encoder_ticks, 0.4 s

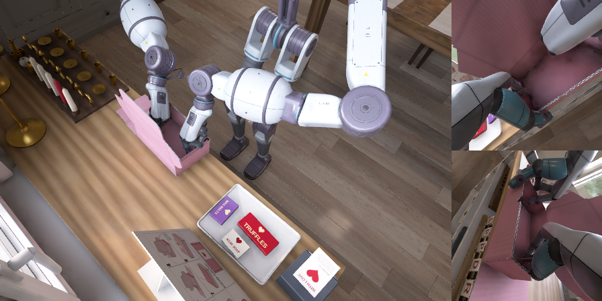R joints 58 45 -88 110 10 -45 18, 595 -79 785, 45 -24 -86, 46 89 -1, 0, tips 18 46 152, 28 62 154, 6 66 153. L joints 64 41 -88 114 31 -90 71, 519 128 813, -26 28 -93, -97 -2 26, 31, tips 64 -26 150, 35 -118 157, 11 -37 76. Torso joints 552. Camera 956 562 1720, -44 -34 -83, -68 73 6
2713,2557,1051,3296,2163,1534,2256,0,18,46,152,28,62,154,6,66,153,2780,2510,1048,3342,2400,1024,2855,31,64,-26,150,35,-118,157,11,-37,76,552

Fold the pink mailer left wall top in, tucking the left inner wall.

2716,2558,1055,3301,2167,1528,2250,0,24,68,145,29,49,148,6,61,151,2783,2513,1052,3349,2399,1020,2853,35,62,-25,151,32,-122,156,10,-38,79,550
